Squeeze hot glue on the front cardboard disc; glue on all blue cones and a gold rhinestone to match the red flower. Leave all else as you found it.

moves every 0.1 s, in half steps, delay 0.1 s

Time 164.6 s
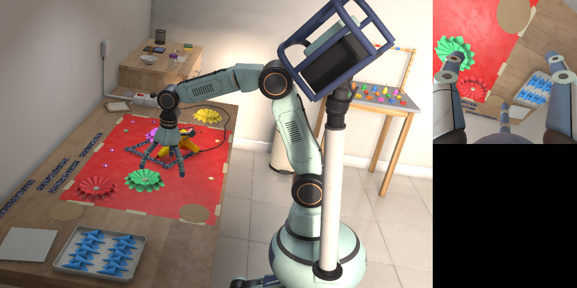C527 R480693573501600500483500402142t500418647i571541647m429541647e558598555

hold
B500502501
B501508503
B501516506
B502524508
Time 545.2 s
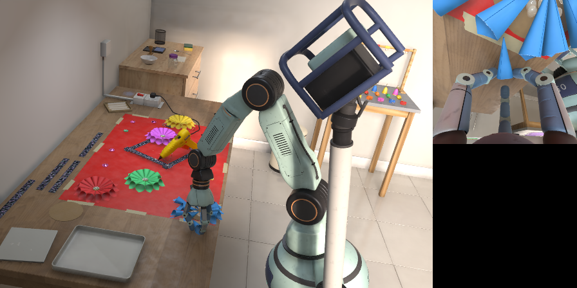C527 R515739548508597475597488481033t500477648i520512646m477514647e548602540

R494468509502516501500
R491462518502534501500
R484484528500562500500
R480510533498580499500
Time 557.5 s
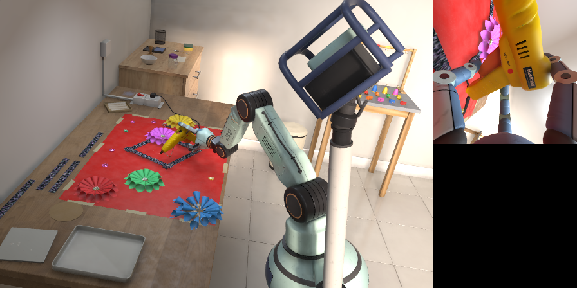C527 R498710687435518574506404528080t500447646i563536647m485508646e553630589

R505404396528458479500
R504432372531448476500
R504456361530444478500
R506474356529444481500
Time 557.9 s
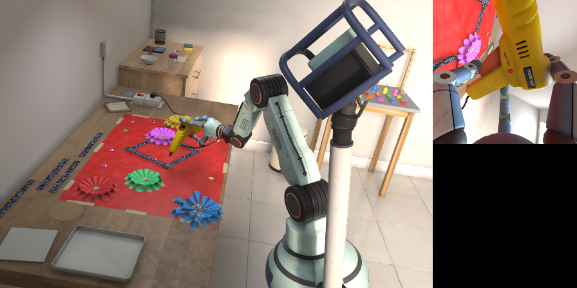C527 R499695661416517552483402505080t500447647i564536647m485508646e560614577

R510482351527444485500i492495502m506494497
R514486351523446490500
R521488351523446492500
R524488354525446497500
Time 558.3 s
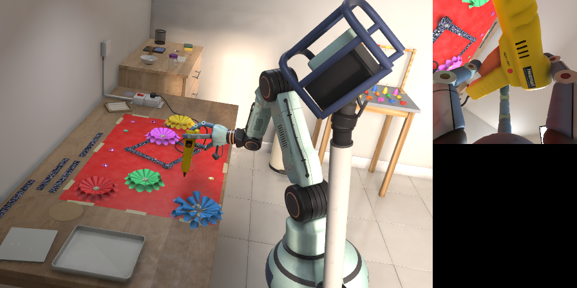C527 R502691628404518520477405478080t500447647i564535647m485508646e565606569

R527488358525448503500
R523504389527456507500i493496502m505493497
R517524420529466509500
R508540462517482507500
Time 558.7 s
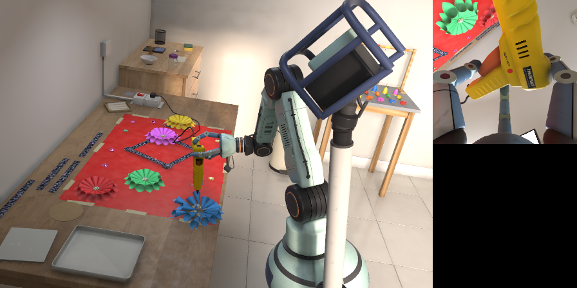C527 R506692603401514493491412453080t500447647i564536647m485508646e566605568

R503544488
R499530497
hold
hold
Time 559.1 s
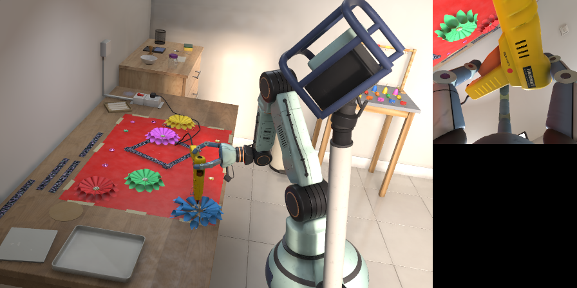C527 R506698601401513490493413451080t500447647i564535647m485507646e564609574

hold
hold
hold
R500502500
R500506500499500502500
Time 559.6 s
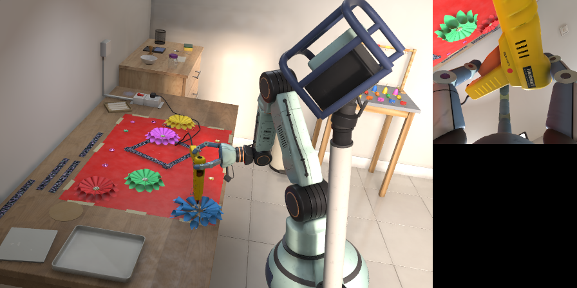C527 R506698601401513490493413451080t500447647i564535647m485507646e564610574

R500508500499502502500
R500508500499502502500
hold
hold
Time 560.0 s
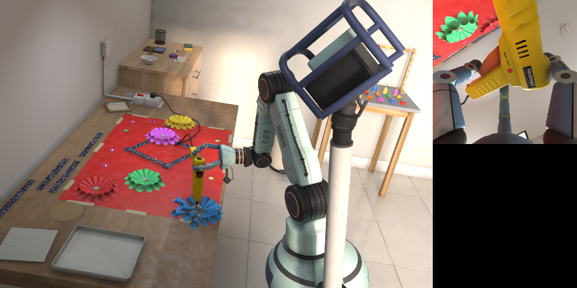C527 R506700601401512491494413451080t500447647i564535647m485507646e564611576

hold
R499498502t500516499i486492503m510491494
R500500504t500520498i482490503m513489492
R500500504i481489503
R500500504m513489492
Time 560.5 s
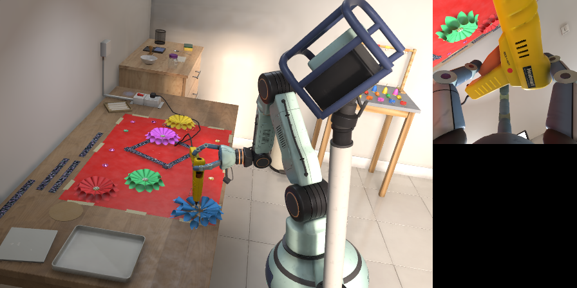C527 R506700602401512491494413451076t500449647i563535647m486506646e564611576

Ri481489503
hold
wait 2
R501498498t499513498i486492502m510493494
R500498496t499511498i488493502m508495495
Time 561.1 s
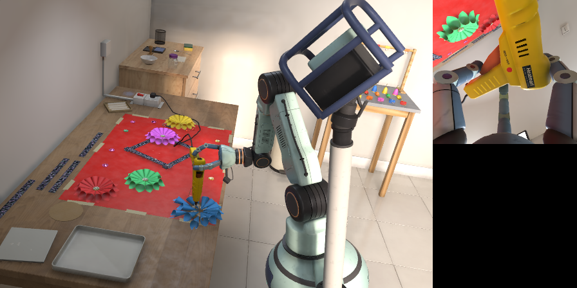C527 R506700602401512491494413451075t500450647i563535647m486505645e564611576

R500498496t499510499i490494502m507496497
R500500496t499510499i491495502m506496497
Rt499509499m506496497
Ri492496502
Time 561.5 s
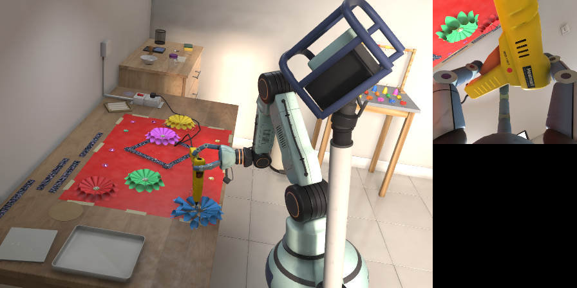C527 R506700601401512491494413451077t500449646i564535647m486507646e564611576

Rm506496497
Rt499509500
Ri492496502m505495497
hold
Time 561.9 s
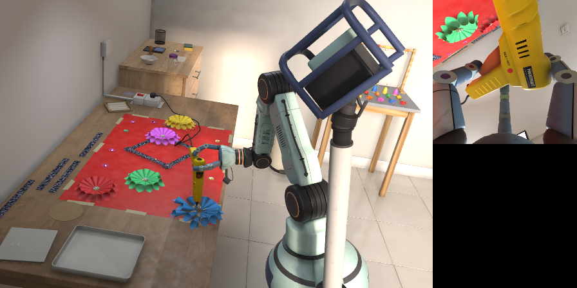C527 R506700601401512491494413451078t500448647i564535647m486508646e564611576

Ri492497502
Rt499510499i493497502
Rt499513498i490495502m508493495
R500500504499502502500t499520497i478488503m515488490
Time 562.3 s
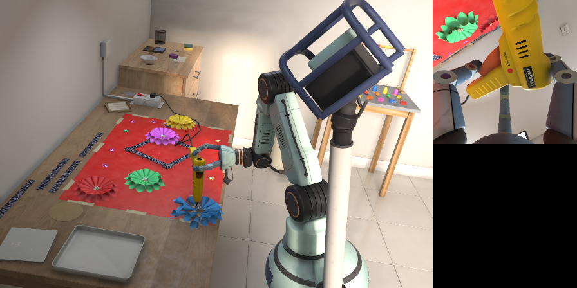C527 R506700601401512491494413451079t500448647i564536647m486508646e564611576

R500502506501502503500t499523496i473486503m518486488
R500502506i473486503
R500500504m517489489
R501500503i476485502
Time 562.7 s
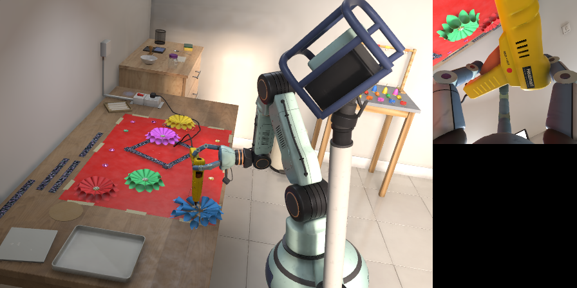C527 R506701602401511492495413451074t500450646i561535647m487505645e563612577

hold
hold
R500498496t499518497i480487502m514491491
R500498494t499515498i485490502m511493494
R500500494t499513499i489492502m508494495
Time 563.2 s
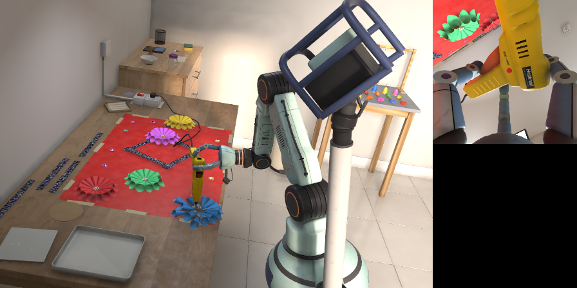C527 R506701602401511492495413451074t500450646i561535647m487506645e563612577

R500500496t499511499i490493502m507495496
Rt499510499i491494502m506495496
Rt499509499i492495502m506496497
Rt499509499i492496502m505496497
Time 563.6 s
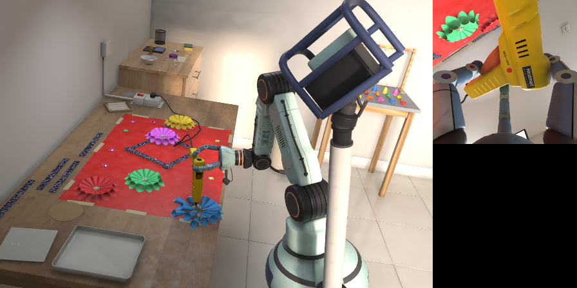C527 R506701601401511492495413451075t500449646i563535647m487507645e563612577

Ri493496502
Rt499509500
Rt499509500i493496502m504495497
Rt499509500i493497502
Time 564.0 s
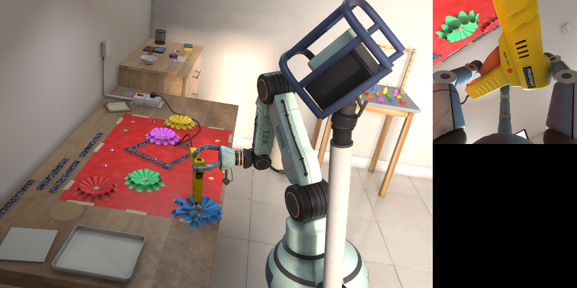C527 R506701601401511492495413451077t500448646i564535647m487508645e563612577

hold
hold
R499498502498502499500t499514499i489495503m507493496
Rt499523497i476487503m515487490
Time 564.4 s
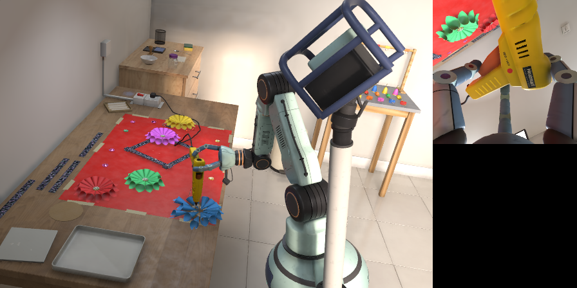C527 R506701601401511492494413451078t500447647i564535647m487508645e563612577

R500498504t500529495i468482502m521483485
Rt500528494i468482501m521483484
R501500503i469482501m520486485
Ri470482501
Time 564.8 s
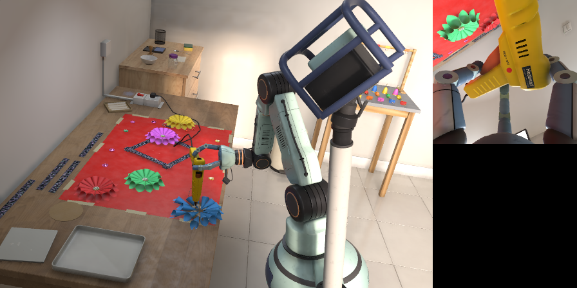C527 R506700602401511493494413451072t500451647i561535647m488505645e563612577

Ri471481501m520487486
hold
Rt499521496i475483502m517489489
R499498497t499516497i481487502m512492492
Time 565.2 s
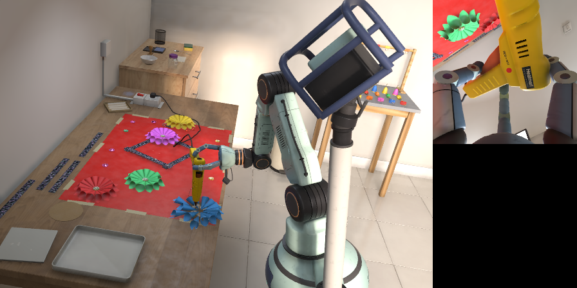C527 R506700602401511493494413451071t500452646i561535647m488505645e563612577

R500498496t499513498i486490502m509494495
R500500494t499511498i489492502m507495496
R500500496t499511499i491493502m506495497
R499500497t499510499i492495502
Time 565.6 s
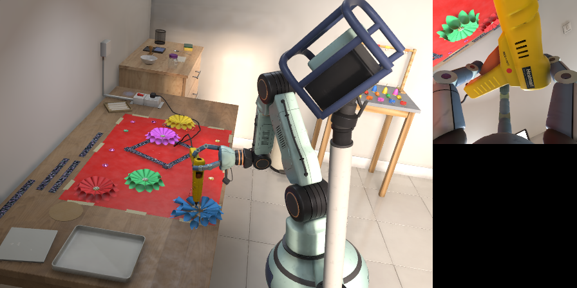C527 R506700601401511493494413451074t500450646i562534647m488506645e563612576

Rt499509499i493496502m505496497
Rt499509500
Rt499509500i493496502m504496497
Rt499509500
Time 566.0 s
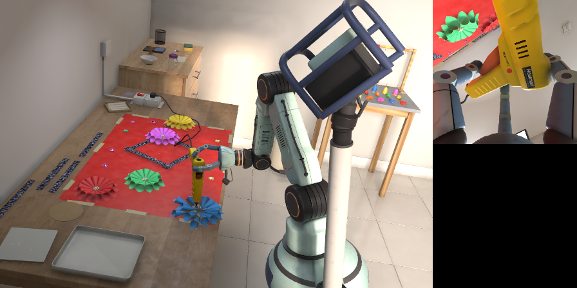C527 R506701601401511493494413451076t500448646i564535647m488507645e563612576

Rt499509499i493497502m503495497
hold
Ri493497502
hold
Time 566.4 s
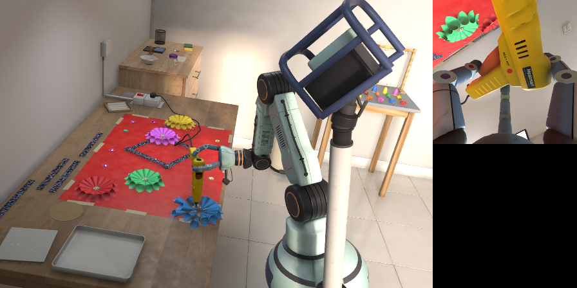C527 R506701601401511493494413451078t500447646i564535647m487508645e563612576

Rt499514499i490494502m506492496
R501498503499500502500t499523497i477487503m515486490
R502498505t500530494i467481502m521483484
R501500507i467481501m521483484
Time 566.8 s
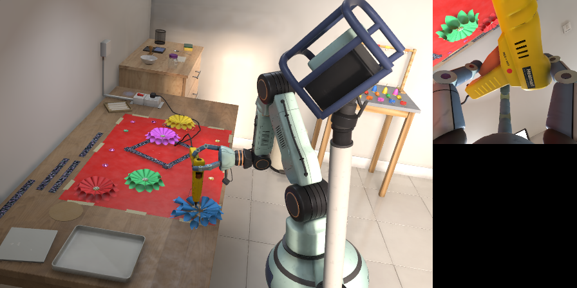C527 R506700602401510493495413451073t500450646i562534647m488506645e563612577

R502500505m520485485
R501498503i469481501
R499498502500502500500m520487486
hold
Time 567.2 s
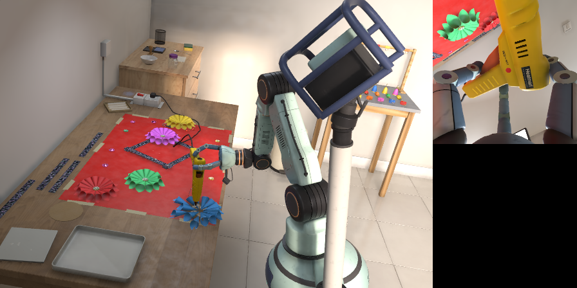C527 R506700603401510494494413451071t500451646i560534647m488504644e563612577

hold
R506500502t499522496i475483502m517489489
R509500504t499517497i482487502m512492493
R514498508t499514498i487489502m508494495
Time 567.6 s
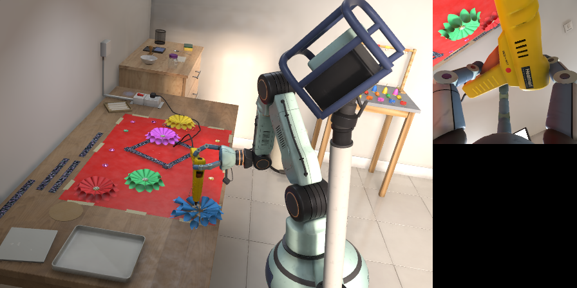C527 R507700603401510494494413451071t500451646i560534647m488505645e564612578

R516498509t499512499i490492502m507495496
R512500507t499511499i491493502m506495496
R507500505t499511499i492495502m505495497
Rt499510499i493496502m504496497
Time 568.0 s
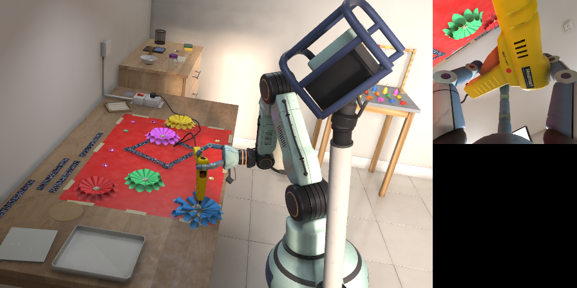C527 R510700605401510494494413451074t500449646i563534647m488506645e566612579

Rt499509499i493496502
Rt499509500i493496502m504496498
Rt499509500i493496502m503495498
Rt499509500i493497502
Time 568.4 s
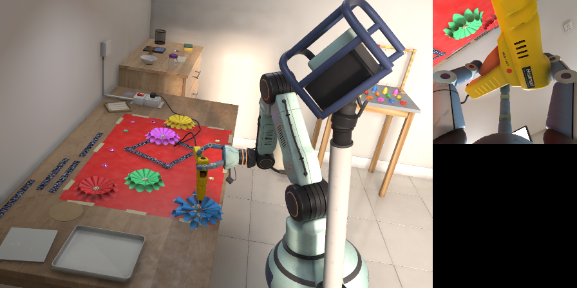C527 R510700605401510494494413451077t500448647i564535647m488508645e566612579

Ri494497502
hold
Rt499515498i490495502m506492496
R500498504t499524496i475486503m515486489
R501498507t500532493i464479501m523482482
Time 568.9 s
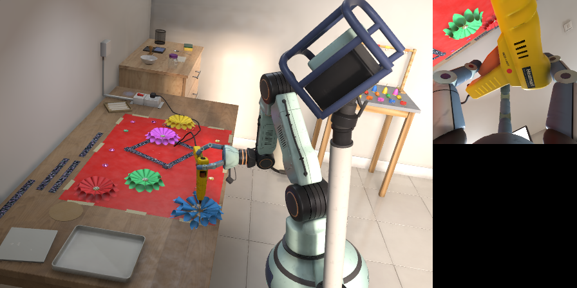C527 R510700605401510494494413451077t500448647i563535647m488508645e566612579

R503500508t500531493i464479500m523482481
R501500507m522484482
Rm521485483
Ri467479500m521486484
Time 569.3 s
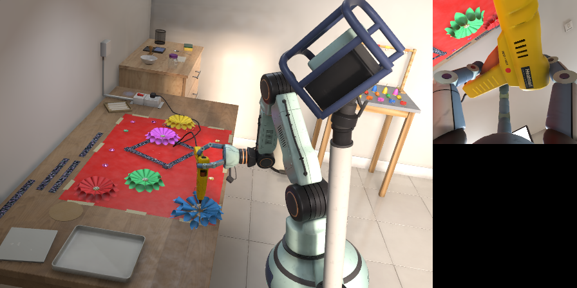C527 R510700606401510494494413451069t500452646i559534648m489504644e566613579

hold
hold
Ri469479499m521488485
Rt499520496i478484501m515492491
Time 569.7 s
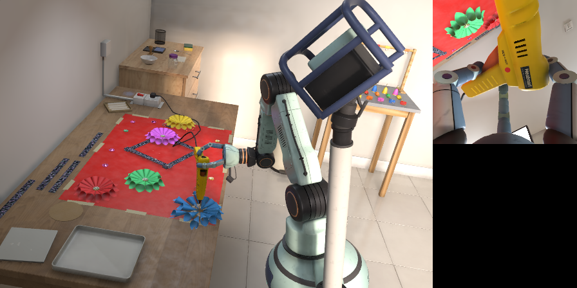C527 R510700606401510494494413451068t500452646i558533648m489503644e566613579

R500500496t499516498i485487502m510494495
R499500491t499513499i489490502m506496497
R499498491t499511499i491492502m505495497
R499498493497500501500t499511499i492494502m504495497
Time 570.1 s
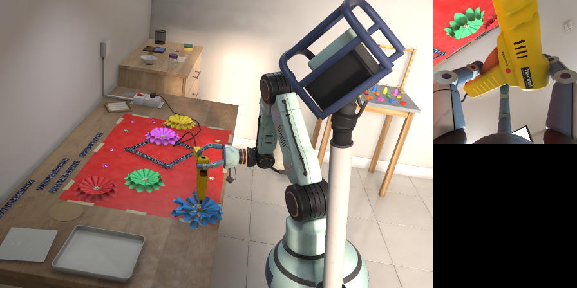C527 R510700605401510494494413451073t500450647i562533647m489506645e566612579

R499500497t499511499i493495502
Rt499510499i493496502m503495497
Rt499509499i494497502m502495497
Rt499509499
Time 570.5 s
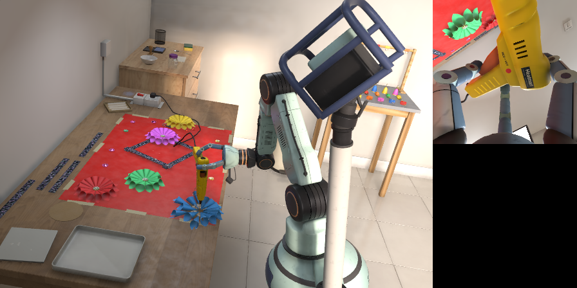C527 R510700605401509494495412452075t500449647i563534647m489507645e565613579

Rt499509499m502495498
Rt499509499
Ri494497501
hold
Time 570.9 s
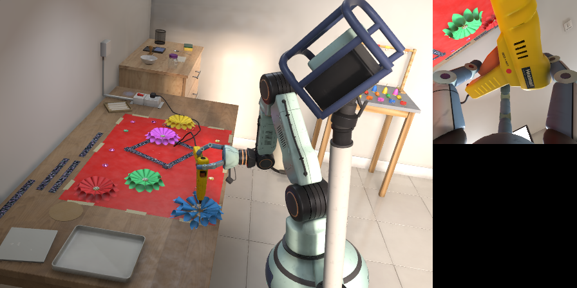C527 R510700605401509494495412452076t500447646i563535647m488508645e565613579

Rm502494498
R496498494t499510500i495497502
R486498486502500501500t499510500m501494498
R483500483t499510500
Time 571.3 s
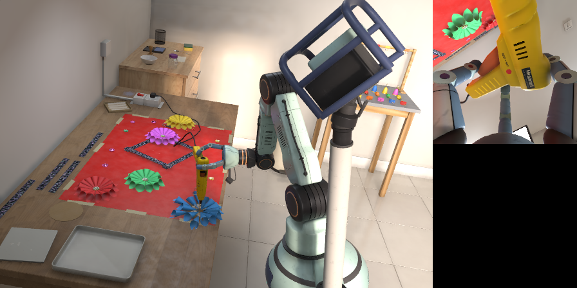C527 R509700604401509494495412452077t500447646i563535647m488508645e564612578

R485500483
R491498490
R497498497
hold
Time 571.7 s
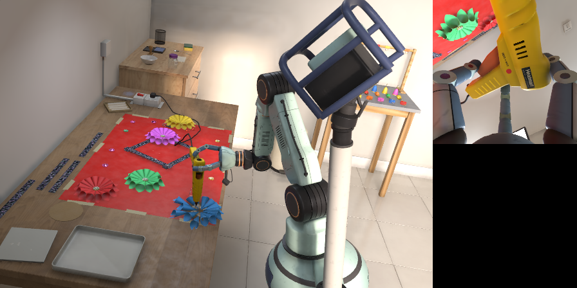C527 R506700601401509494495413451078t500446647i563535647m488508645e563612577

hold
R501500503t499520497i484490502m508488493
R500500506t500531494i470482501m519482485
R501498507t500534492i465479500m522481482
R502498505
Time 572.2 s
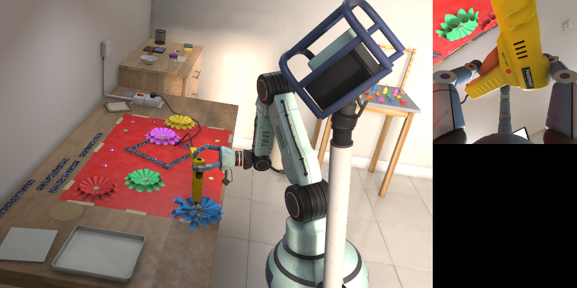C527 R506700602401509494495413451071t500450646i560533647m489505644e563612577

Ri468480500m520484484
Rt500529493
Ri469480500m519486485
hold
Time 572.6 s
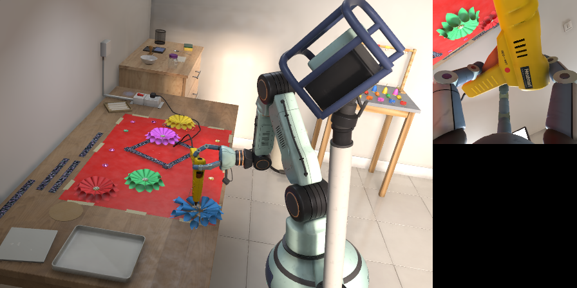C527 R506700602401509494495413451067t500453646i559533647m490503643e563612577

hold
R499500497t500523495i474482501m516488488
R498500495t499517497i482487502m510491493
R499500493t499514498i487490502m506494496
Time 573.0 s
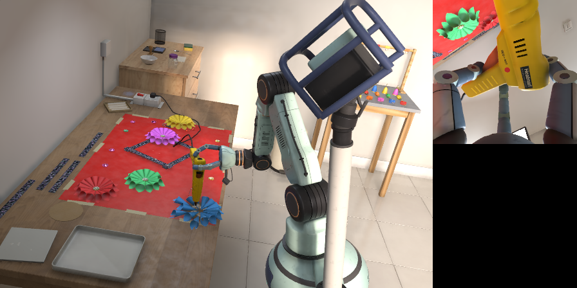C527 R506700602401509494495413451068t500453646i559533647m490503643e563612577

R500498494t499511499i490492502m505495497
Rt499511499i492494502m504496497
Rt499511499i493495502m504495497
R500500500t499511499i494496502m503495498
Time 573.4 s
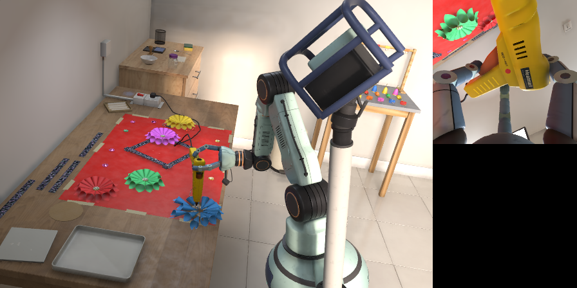C527 R506700601401509494495413451073t500449646i561534647m489506645e563612577

Rt499510499i495496502
R502500501t499509499i495497501m502495498
R508498507501502498500
R516498513503502499500t499509500
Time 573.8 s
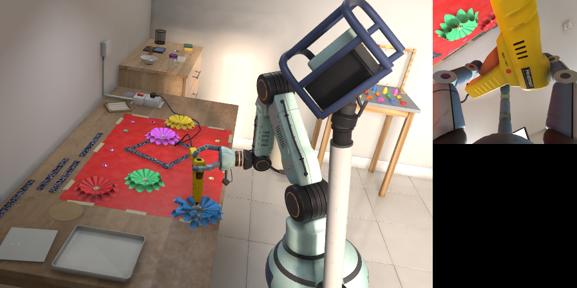C527 R506700601401509494495413451075t500448646i563534647m489507645e564612577

R518498514502502501500t499509500i495497502m501495498
R513500511
R506500507t499510499
Rt499510499i495497501
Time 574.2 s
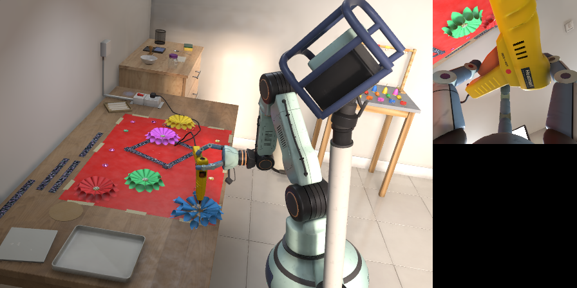C527 R510700604401509496494414450077t500447647i563535647m488508645e565612578

Rt499510499
Rm501494498
Rt499516499i492495502m504492497
R501500503t499525496i477487503m513486490
R501500507t500534493i466480501m521481483
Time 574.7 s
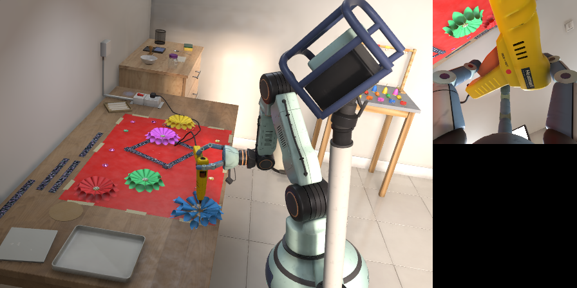C527 R510700604401509495494414450076t500447647i563534647m488508645e565612578

R501498507i466480500m521481482
R501498507i467479500m520483483
Rm516488487
Rm516488488
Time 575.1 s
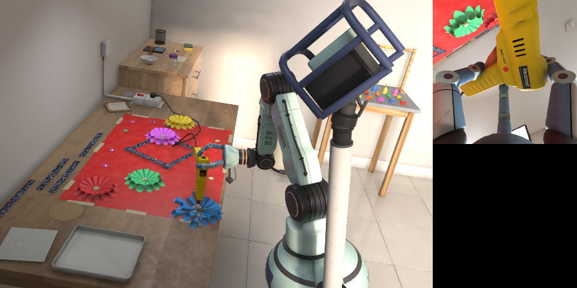C527 R510700606401509495494414450063t500454646i557532648m492502642e566613579

hold
hold
R500500496t499519496i481485501m509492494
R499500493t499514497i487489501m505494497
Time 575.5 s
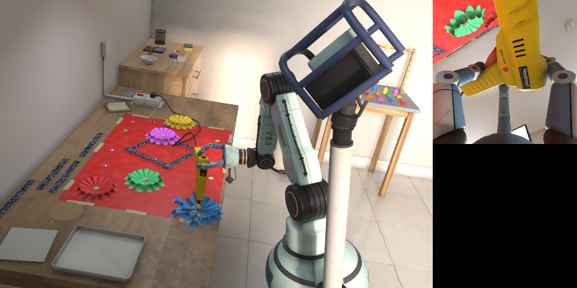C527 R510700606401509495494414450063t500454646i557532648m492502643e566612579

R499500493t499511498i491491501m503496498
R499498493t499509499i493494502m502498499
R500498496t499509499i494495502m501498499
Rt499510499i495497501m500497499
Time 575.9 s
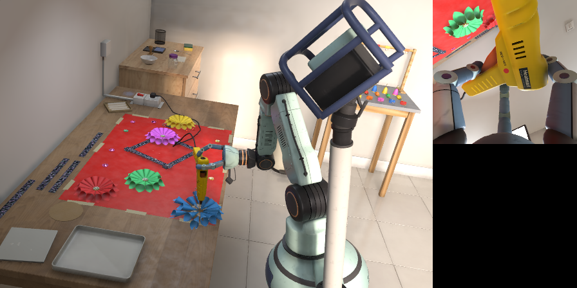C527 R510700604401509496494414450070t500450646i560532648m491506644e565612578

Rt499510499i495497501
Rt499510499i496497501
Rt499510499m499494498
Rt499510500m499494499
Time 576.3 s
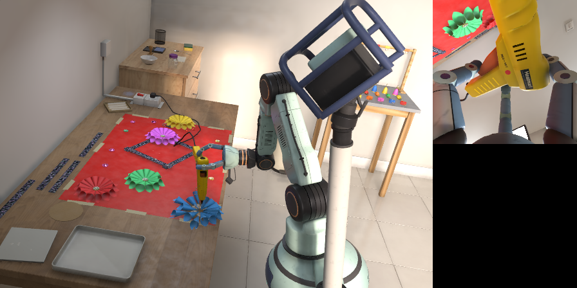C527 R510700604401509495494414450074t500448646i561534647m491508644e565612578

Rt499510500i496497501
Rt499510500i497497501
hold
R500496500t499511499
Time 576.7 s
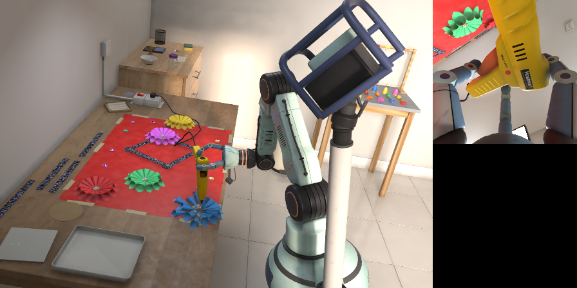C527 R510700604401509495494414450076t500446647i562534647m490508645e565612578

R500476500t499511499i497498501
R499460508496504499500t499511499
R489480554483522493500m500493498
R478512603472540489500
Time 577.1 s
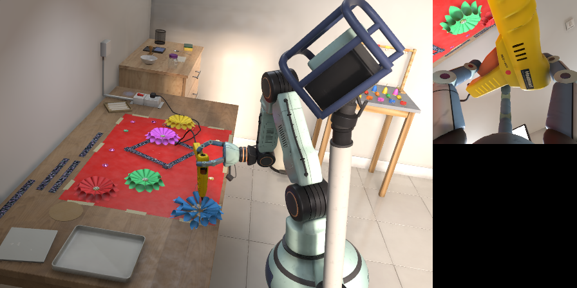C527 R509695606401510499492412453076t500447646i563534647m489508645e566608574

R473518633473550493500
R475510643477556499500
R482500648478560506500
R488496650480564512500
